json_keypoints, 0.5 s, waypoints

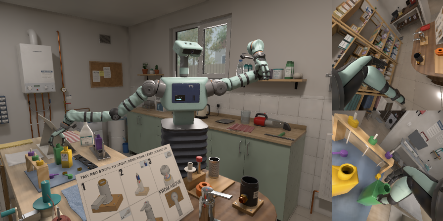R 80 -843 136, 0 0 -100, 51 -86 0, 38, tips 13 14 104, 18 65 106, 3 64 105. L 317 365 561, 0 0 -100, -100 0 0, 81, tips 13 10 103, 18 -89 104, 3 -90 105. Base. Camera 1360 -246 571, -98 9 -17, 9 100 -1
{"right": {"points": [80.0, -843.0, 256.0, 65.4, -817.7, 136.0, 95.0, -868.0, 136.0], "thumb": [12.7, 13.7, 104.1], "index": [17.9, 64.9, 105.5], "middle": [3.0, 64.4, 105.2]}, "left": {"points": [317.2, 364.8, 681.4, 267.1, 364.8, 561.3, 367.7, 364.8, 561.5], "thumb": [12.7, 10.3, 103.3], "index": [17.8, -89.0, 104.3], "middle": [3.4, -89.5, 105.2]}, "base": [0.0, 0.0, 0.000]}

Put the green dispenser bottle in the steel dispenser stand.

{"right": {"points": [78.8, -843.2, 254.3, 64.2, -818.1, 134.3, 93.8, -868.3, 134.3], "thumb": [12.7, 13.5, 104.1], "middle": [3.1, 64.8, 105.1]}, "left": {"points": [317.0, 365.1, 681.4, 267.1, 365.1, 561.2, 367.7, 365.1, 561.5]}}
